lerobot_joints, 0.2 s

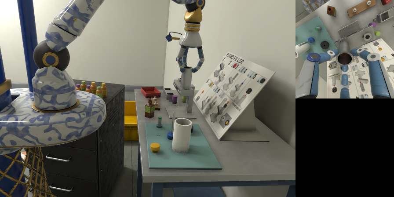R joints -11 30 4 81 -1 69 -19, 558 123 1022, 0 1 -100, 83 55 0, 38, tips 0 -27 146, 24 12 146, -23 14 146. Torso joints 518. Base. Camera 296 -801 1234, 11 93 -35, 99 -9 5
{"j1.pos": -10.7, "j2.pos": 29.5, "j3.pos": 4.1, "j4.pos": 81.1, "j5.pos": -1.4, "j6.pos": 69.4, "j7.pos": -18.9, "grip.pos": 27, "thumb_x.pos": 0.0, "thumb_y.pos": -27.2, "thumb_z.pos": 146.0, "index_x.pos": 23.7, "index_y.pos": 12.4, "index_z.pos": 146.1, "middle_x.pos": -23.1, "middle_y.pos": 13.8, "middle_z.pos": 145.9, "t1.pos": 517.9, "forward.pos": 0.0, "left.pos": 0.0, "turn_left.pos": 0.0}

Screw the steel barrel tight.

{"j1.pos": -14.7, "j2.pos": 29.7, "j3.pos": -1.7, "j4.pos": 80.8, "j5.pos": 1.6, "j6.pos": 69.7, "j7.pos": 8.0, "grip.pos": 16, "thumb_x.pos": 0.0, "thumb_y.pos": -14.9, "thumb_z.pos": 141.5, "index_x.pos": 6.1, "index_y.pos": 3.7, "index_z.pos": 138.4, "middle_x.pos": -7.2, "middle_y.pos": 3.6, "middle_z.pos": 139.0, "t1.pos": 517.9, "forward.pos": 0.1, "left.pos": -0.1, "turn_left.pos": 0.0}
